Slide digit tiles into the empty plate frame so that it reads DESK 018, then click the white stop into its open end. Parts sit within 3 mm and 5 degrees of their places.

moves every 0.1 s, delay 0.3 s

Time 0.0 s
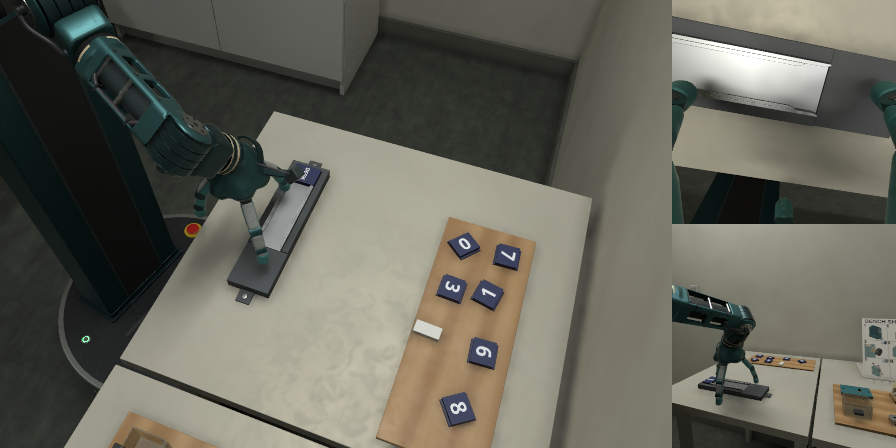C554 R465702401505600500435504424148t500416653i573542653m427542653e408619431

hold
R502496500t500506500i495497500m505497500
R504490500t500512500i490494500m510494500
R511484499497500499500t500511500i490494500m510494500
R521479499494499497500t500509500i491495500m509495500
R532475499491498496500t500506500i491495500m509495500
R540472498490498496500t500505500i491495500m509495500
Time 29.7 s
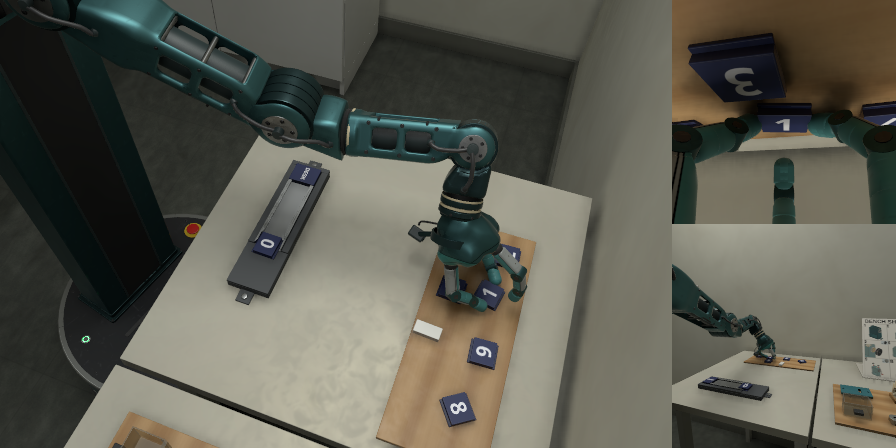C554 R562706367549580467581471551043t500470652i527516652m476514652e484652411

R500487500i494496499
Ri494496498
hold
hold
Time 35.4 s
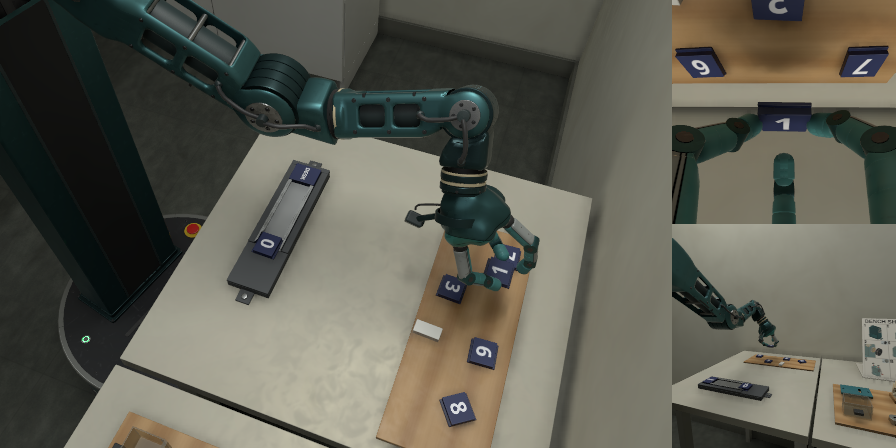C554 R562685366555580477570471566038t500470653i526515653m481511651e479642409

R500478500e500479500
R500479500e500479500
R500479500e500479500
R500479500e500479500
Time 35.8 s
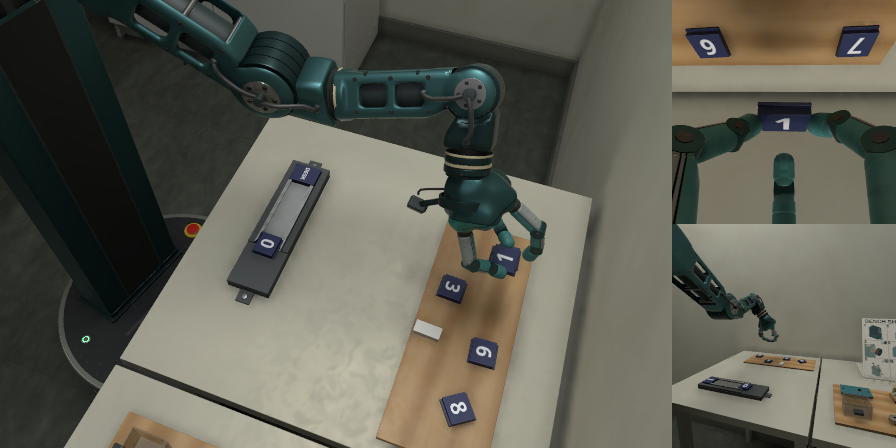C554 R562676366555580477570471566038t500470653i526515653m481511651e479633409

R500480500e500480500
R500480500e500480500
R500481500e500480500
R500480500e500480500
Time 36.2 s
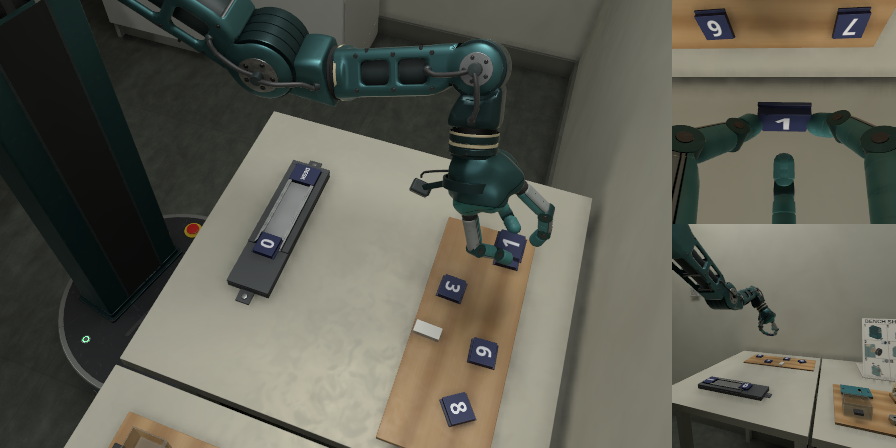C554 R562667366555580477570471566038t500470653i526515653m481511651e479624409

R499480500e500480500
R500479500e500479500
R500480500e500479500
R500483500e500480500
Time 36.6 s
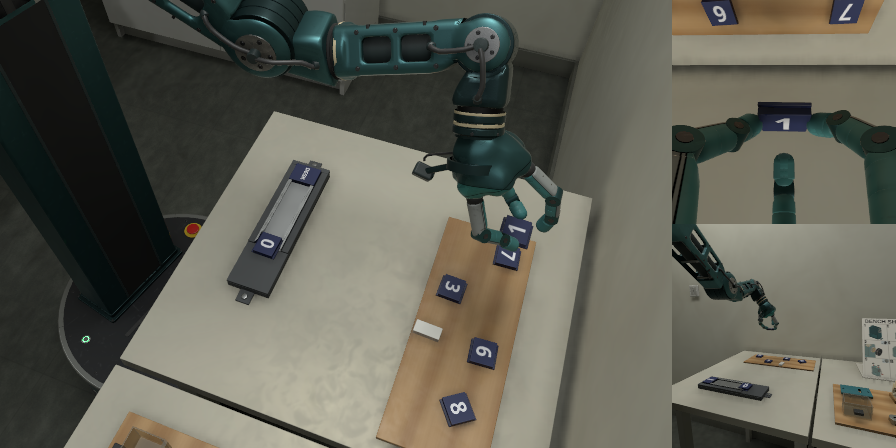C554 R562658366555580477570471566038t500470653i526515653m481511651e479615409

R500488500e499483500
R500494500e499490500
hold
hold
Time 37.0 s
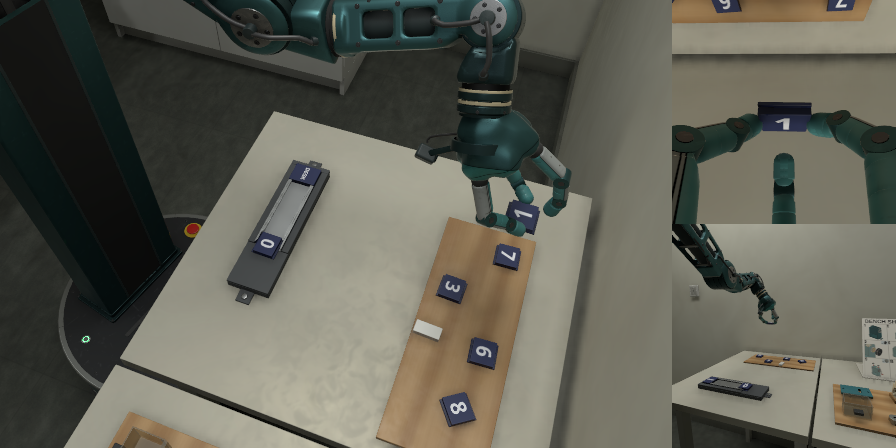C554 R562651366555580477570471566038t500470653i526515653m481511651e479607409

R500499500
hold
hold
R500498499500501499500i494497498
R501496497501502498500
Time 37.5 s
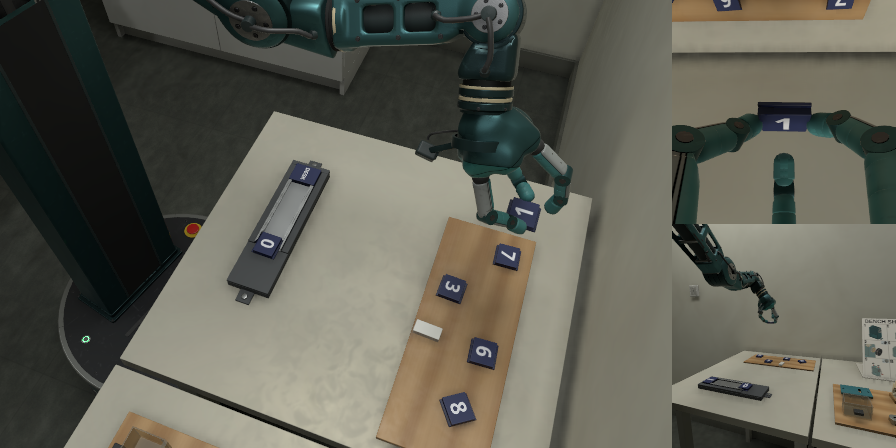C554 R562651366555580477570471566038t500470653i526515653m481511651e479606409

R503493494502505496500
R504490491503508493500
R504488489504511491500
R503487487505513490500
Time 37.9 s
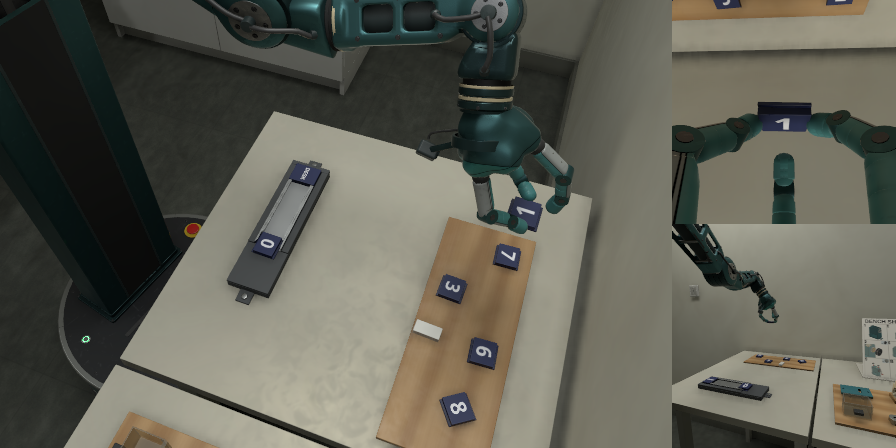C554 R562649365556579476571468563038t500470653i526515653m481511651e479606408

R502486485505515489500
R501488485505515490500
R500490485506515490500
R498492485506515490500
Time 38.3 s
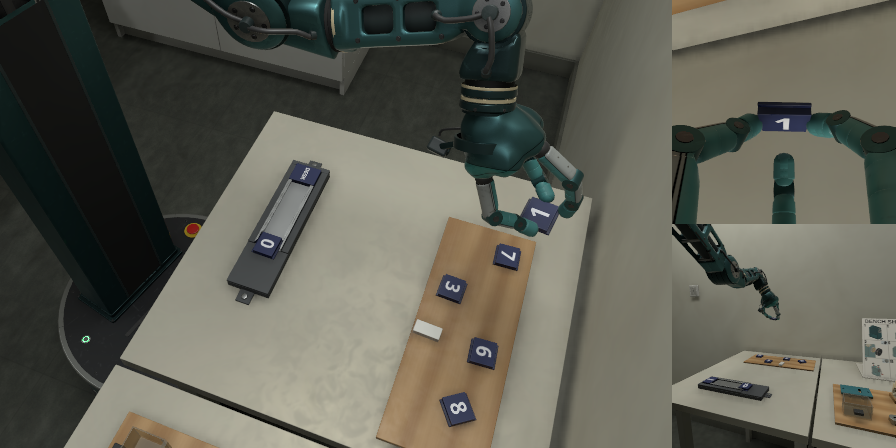C554 R564644360562572470576454546038t500470653i526515653m481511651e479604405

R496493485506516491500
R495495485506516491500
R494495485506516492500
R492497485506516492500
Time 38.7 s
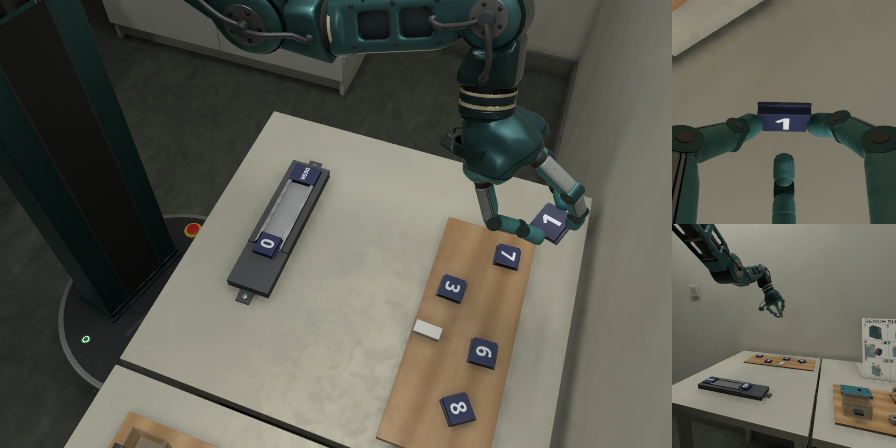C554 R563640353564566461576440524038t500470653i526515653m481511651e479604403

R491498485507516492500
R489501485507516493500
R488502486507516494500
R487504487506517494500
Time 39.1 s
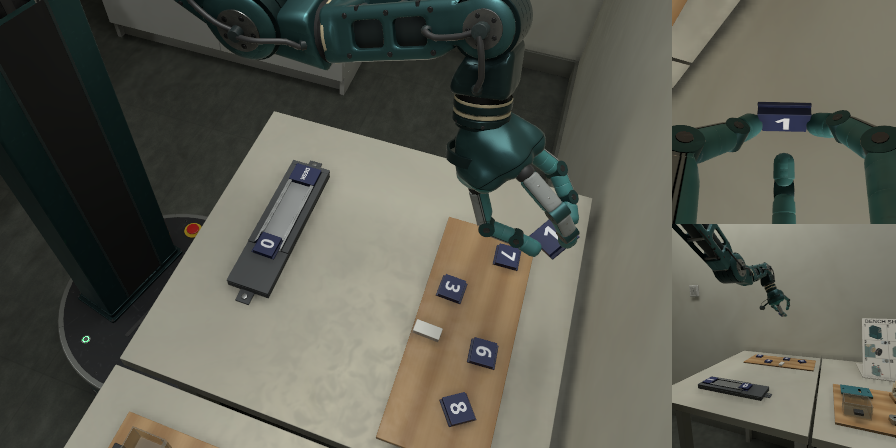C554 R560639346562562452571430501038t500470653i526515653m481511651e477604400

R486505488507517494500
R485506489507517495500
R484507489507517495500
R482509489507517496500
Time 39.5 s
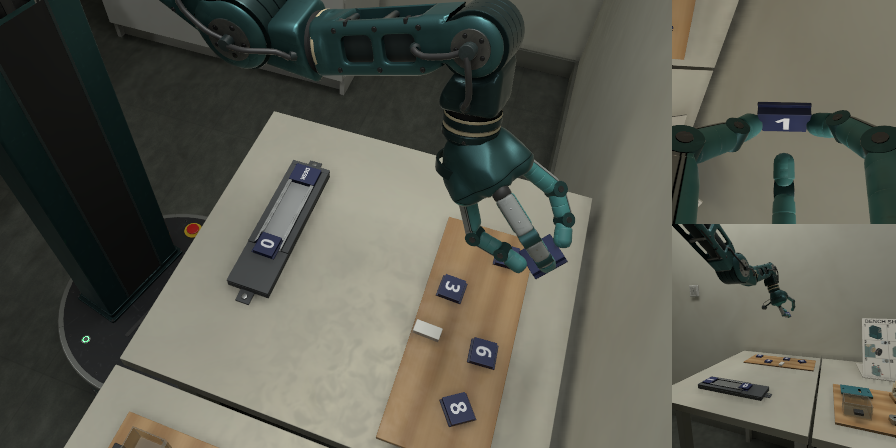C554 R554641341554562444562425477038t500470653i526515653m481511651e476605397

R481510490507517496500
R481511492507517496500
R479513493508517497500
R479513494508517498500
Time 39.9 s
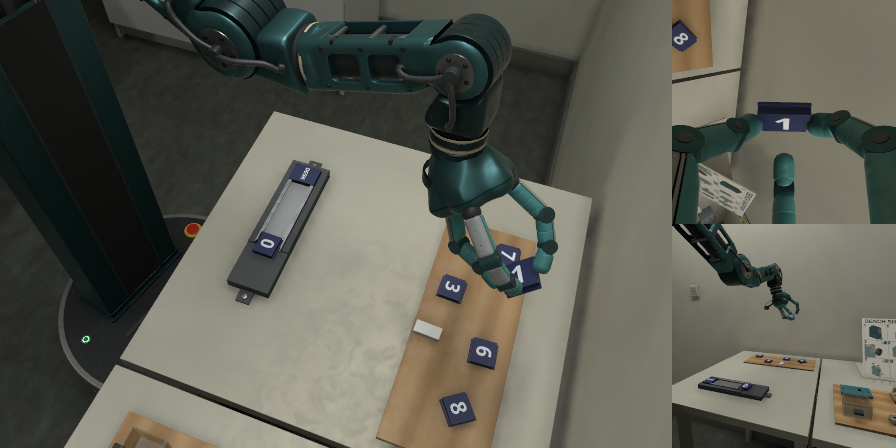C554 R547644336543565438548425455038t500470653i526515653m481511651e473607394

R478515496507518499500
R477516497507518499500
R476517499508517499500
R475517500508517499500
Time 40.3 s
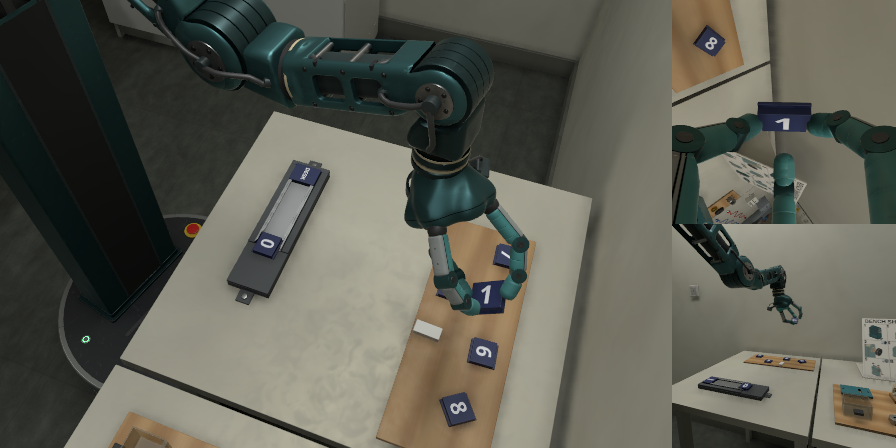C554 R537650333529571436531429437038t500470653i526515653m481511651e470609392

R474518502508517500500
R474519503508517501500
R474519504508517502500
R473520506508518502500
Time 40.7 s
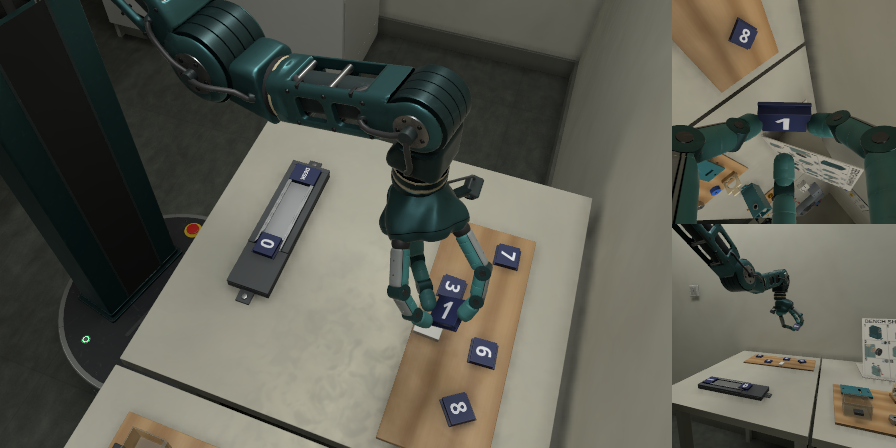C554 R526658334514578439513437423038t500470653i526515653m481511651e466613391

R473519508508518502500
R472520510509517503500
R473520511509516503500
R472520512508516504500
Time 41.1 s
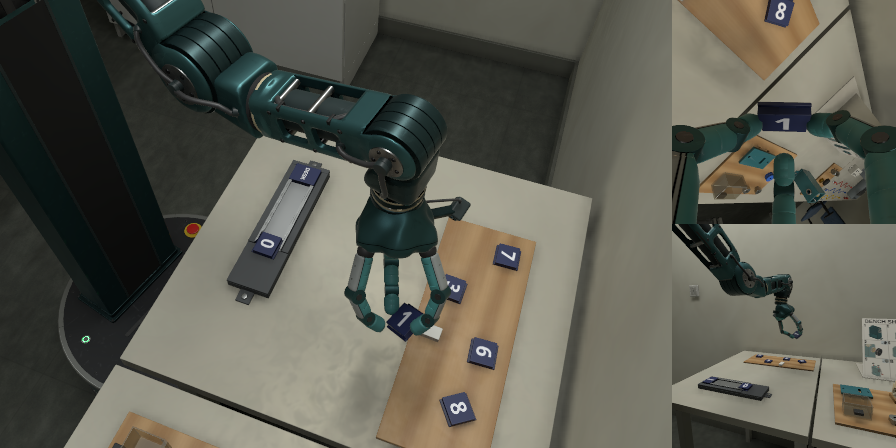C554 R514666336497585447493447416038t500470653i526515653m481511651e462616391

R472520514508517505500
R472520516509517505500
R471519518509516505500
R471519519509516505500
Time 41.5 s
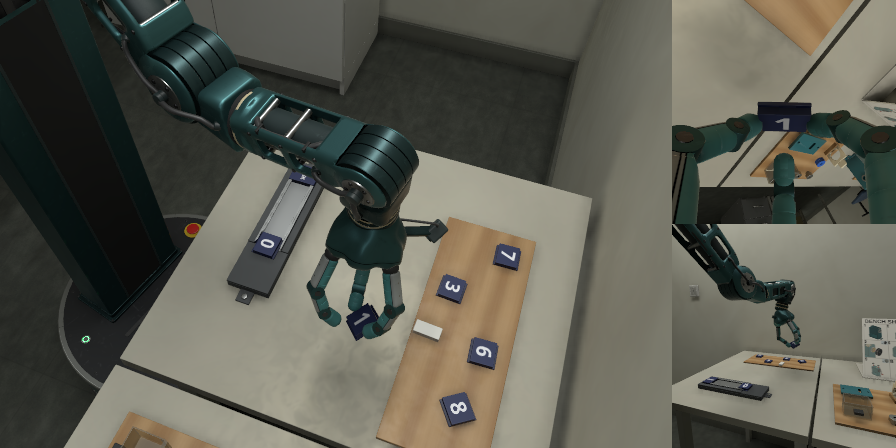C554 R502675342480590461475457414038t500470653i526515653m481511651e457620391

R471518520508516506500
R471518522509516507500
R472518524509515507500
R472518525509515508500
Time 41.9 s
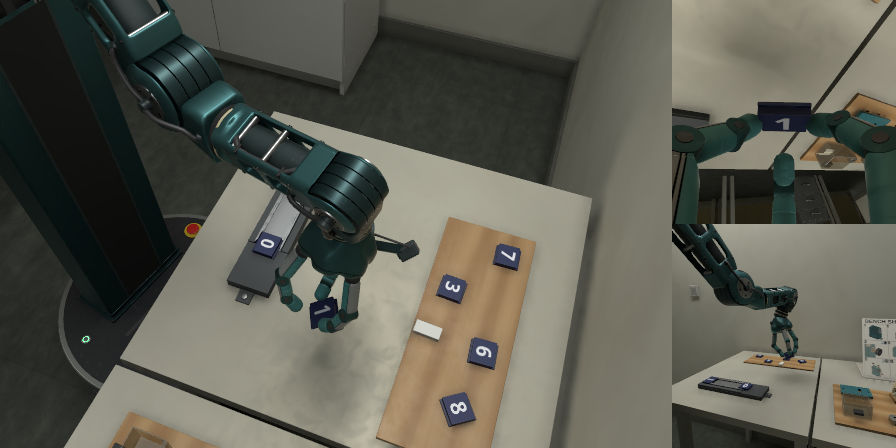C554 R489683351466592479457465417038t500470653i526515653m481511651e452624392

R472517526509515508500
R472516527509515508500
R474516527509513508500
R477515525508511508500
